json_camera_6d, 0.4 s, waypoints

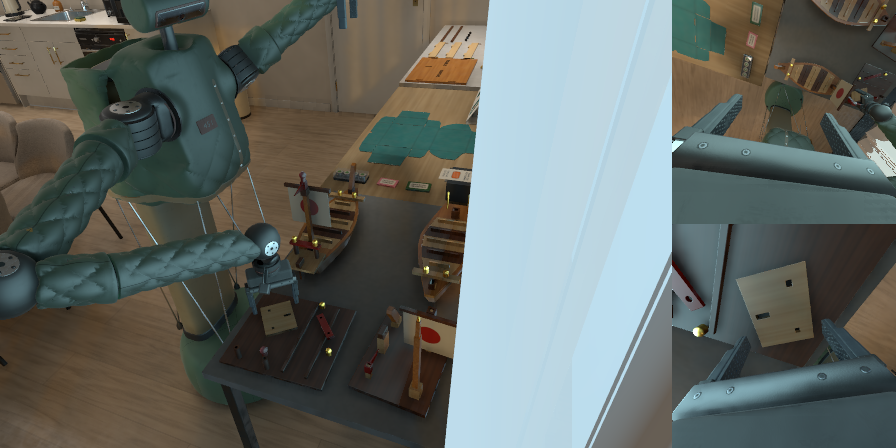R -160 209 1214, 8 81 58, -96 22 -18, 100. L 34 -560 1254, 8 81 59, -26 58 -77, 110. Camera 907, -8 -81 -58
{"right": {"position": [-0.160, 0.209, 1.214], "rotation": [0.279, 0.545, -0.791, -0.957, 0.222, -0.184], "gripper": 0.100}, "left": {"position": [0.034, -0.560, 1.254], "rotation": [0.962, 0.096, -0.257, -0.264, 0.585, -0.767], "gripper": 0.110}}

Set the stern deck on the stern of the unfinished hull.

{"right": {"position": [-0.157, 0.225, 1.225], "rotation": [0.270, 0.548, -0.792, -0.960, 0.217, -0.178], "gripper": 0.100}, "left": {"position": [0.034, -0.559, 1.254], "rotation": [0.961, 0.096, -0.257, -0.264, 0.585, -0.767], "gripper": 0.110}}
